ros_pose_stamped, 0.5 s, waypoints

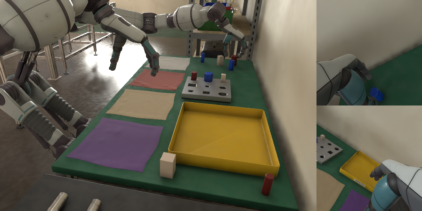R 584 -302 1036, 0 0 -100, 100 0 0, 119, tips 21 -13 152, 30 130 154, 6 130 155. L 939 419 898, 0 -1 -100, -99 -12 0, 54, tips 21 -21 153, 30 -95 155, 5 -95 154. Base. Camera 840 -1034 1303, -20 86 -47, 97 23 0
right_pose: {position: {x: 0.5836, y: -0.3025, z: 1.0358}, orientation: {x: 0.707, y: 0.707, z: 0.000, w: 0.000}}
right_gripper: {position: 0.1190}
right_thumb: {thumb_x: 0.0213, thumb_y: -0.0135, thumb_z: 0.1519}
right_index: {index_x: 0.0300, index_y: 0.1296, index_z: 0.1536}
right_middle: {middle_x: 0.0057, middle_y: 0.1302, middle_z: 0.1545}
left_pose: {position: {x: 0.9389, y: 0.4195, z: 0.8981}, orientation: {x: 0.749, y: -0.663, z: 0.002, w: 0.002}}
left_gripper: {position: 0.0536}
left_thumb: {thumb_x: 0.0208, thumb_y: -0.0214, thumb_z: 0.1529}
left_index: {index_x: 0.0301, index_y: -0.0954, index_z: 0.1548}
left_middle: {middle_x: 0.0054, middle_y: -0.0954, middle_z: 0.1542}
base: {forward: 0.0000, left: 0.0000, turn_left: 0.000}

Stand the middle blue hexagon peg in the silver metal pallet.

right_pose: {position: {x: 0.5838, y: -0.3021, z: 1.0358}, orientation: {x: 0.707, y: 0.707, z: 0.000, w: 0.000}}
left_pose: {position: {x: 0.9381, y: 0.4211, z: 0.8538}, orientation: {x: 0.725, y: -0.689, z: 0.000, w: 0.002}}
left_gripper: {position: 0.0535}
left_thumb: {thumb_x: 0.0209, thumb_y: -0.0218, thumb_z: 0.1529}
left_index: {index_x: 0.0301, index_y: -0.0955, index_z: 0.1547}
left_middle: {middle_x: 0.0054, middle_y: -0.0955, middle_z: 0.1542}
